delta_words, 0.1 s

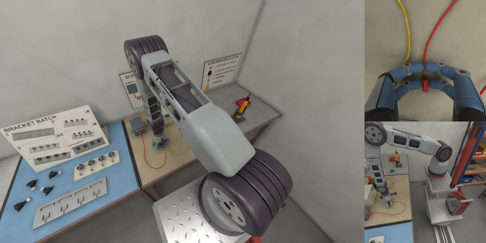R -150 774 449, 0 100 0, -77 0 -64, 0, tips 19 -9 131, 18 7 131, -18 14 131, -18 -14 131. Base. Head -27 49. Camera 772, 0 75 66, 100 0 0

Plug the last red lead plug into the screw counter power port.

R down 2 tipaway 0t500514489i500478483m500478486r500522486 B500500500
